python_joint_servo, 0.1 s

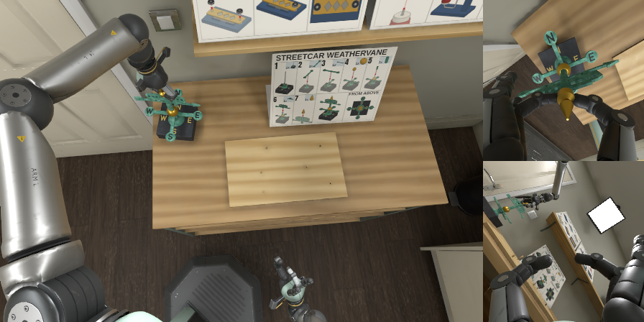R joints 16 14 -60 31 -42 104 -8, 388 -56 949, 36 69 62, -7 -65 76, 32, tips 0 -26 129, 23 102 129, 0 24 131, -23 103 129. L joints 110 61 -134 66 -70 20 -167, 530 591 1100, 1 -2 -100, 15 -99 2, 19, tips 0 22 128, 23 -78 145, 0 -14 130, -23 -78 146. Torso joints 927. Base. Camera 335 71 1960, 21 19 -96, 66 -75 -1
right.servo_j([0.283, 0.247, -1.039, 0.542, -0.737, 1.820, -0.147])
right.gripper.move(0.032)
right.move_thumb(0.000, -0.026, 0.129)
right.move_index(0.023, 0.102, 0.129)
right.move_middle(0.000, 0.024, 0.131)
right.move_ring(-0.023, 0.103, 0.129)
left.servo_j([1.926, 1.061, -2.332, 1.145, -1.214, 0.357, -2.906])
left.gripper.move(0.019)
left.move_thumb(0.000, 0.022, 0.128)
left.move_index(0.023, -0.078, 0.145)
left.move_middle(0.000, -0.014, 0.130)
left.move_ring(-0.023, -0.078, 0.146)
torso.move(0.927)
base.move(0.000, 0.000, 0.000)

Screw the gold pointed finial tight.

right.servo_j([0.283, 0.247, -1.039, 0.541, -0.737, 1.821, -0.145])
right.move_index(0.023, 0.103, 0.129)
left.servo_j([1.928, 1.057, -2.338, 1.142, -1.211, 0.362, -2.942])
left.gripper.move(0.004)
left.move_thumb(0.000, 0.018, 0.127)
left.move_middle(0.000, -0.007, 0.127)
base.move(0.000, 0.000, -0.001)
